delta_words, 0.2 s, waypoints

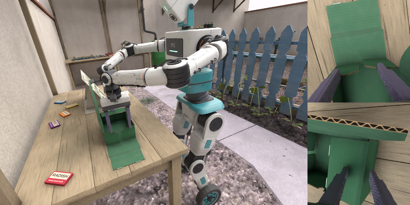R -297 416 881, 16 90 -40, -33 43 84, 47. L -201 417 664, -1 100 1, -93 0 -36, 83. Base. Camera 510, -3 40 91, 100 8 0

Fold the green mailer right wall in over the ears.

R left 1 down 16 near 1 tipaway 1 close 7 L right 3 down 17 tipaway 0 open 1 B500500500
